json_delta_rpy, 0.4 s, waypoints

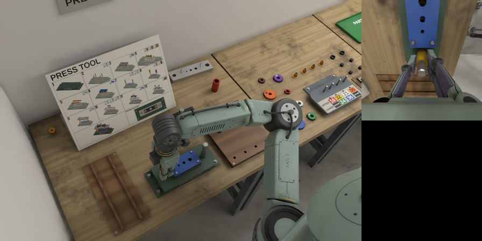R 618 73 935, 0 0 -100, -99 16 0, 24. Base. Camera 250 397 1931, 40 -41 -82, -65 -76 6

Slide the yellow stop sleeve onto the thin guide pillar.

{"arm": {"position": {"x": 0.0, "y": -1.0, "z": 0.0}, "rotation": {"roll": 0.0, "pitch": 0.2, "yaw": 0.2}, "grip": 0.33}}
